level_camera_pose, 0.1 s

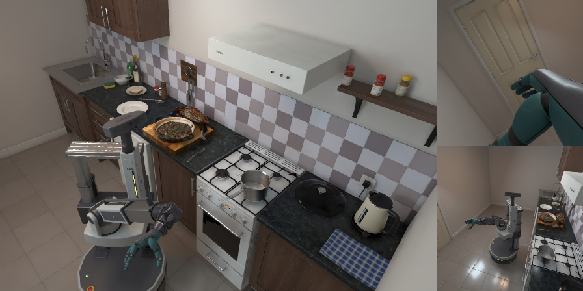R -230 992 592, 13 35 -93, -97 -13 -19, 93, tips 15 -10 122, 21 103 119, 4 105 123, -13 105 119, -28 101 98. Camera 2245, 3 59 80, 100 -5 0
R442748398513535407403487481093t500500500i500500500m500500500r500500500l500500500

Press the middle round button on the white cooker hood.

Rt503502500i500501500
